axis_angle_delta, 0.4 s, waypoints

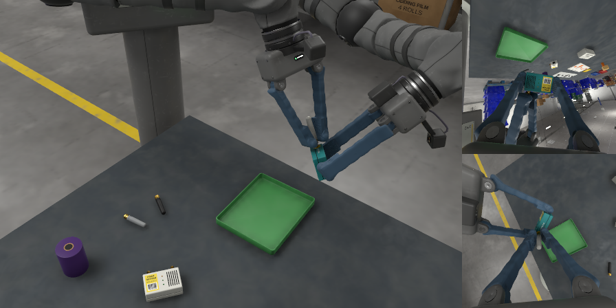R 620 205 191, 40 24 -88, 32 -94 -11, 8. L 655 217 166, -3 -75 -66, 89 -32 33, 59. Camera 1153 -84 653, -74 20 -65, 26 97 1

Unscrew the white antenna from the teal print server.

right position: -0.1 -0.1 0.1; rotation: -0.40 -0.25 0.88 63.2; gripper: 0.0
left position: 0.1 0.1 -0.1; rotation: 0.73 -0.66 -0.20 0.2; gripper: 4.5
